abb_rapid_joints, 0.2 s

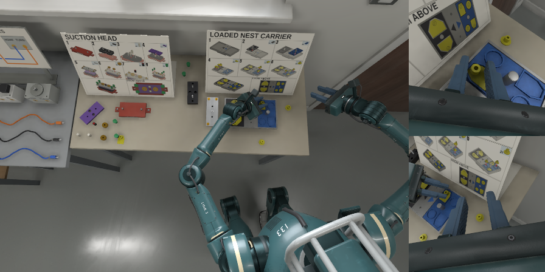R joints 96 65 -83 108 -97 51 17, 566 -231 215, 69 40 -61, 51 -86 0, 30. L joints 76 18 -80 66 -71 42 -43, 615 -59 65, 25 -79 -56, -96 -29 -1, 25. Torso joints 264. Base. Camera 291 276 1095, 21 -4 -98, -20 -98 0
T_ROB_R: MoveAbsJ [96.5,65.1,-82.6,107.9,-96.9,50.7,16.8], vmax, fine, tool0;
T_ROB_R: g_MoveTo 29.8;
T_ROB_L: MoveAbsJ [76.0,18.4,-80.0,65.8,-71.0,41.8,-42.5], vmax, fine, tool0;
T_ROB_L: g_MoveTo 25.3;
Set_torso [263.5];
Set_base [0.0,0.0,0.0];

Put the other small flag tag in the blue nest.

T_ROB_L: MoveAbsJ [76.6,18.5,-80.0,66.1,-71.0,42.1,-42.0], vmax, fine, tool0;
Set_base [-0.1,0.1,0.0];
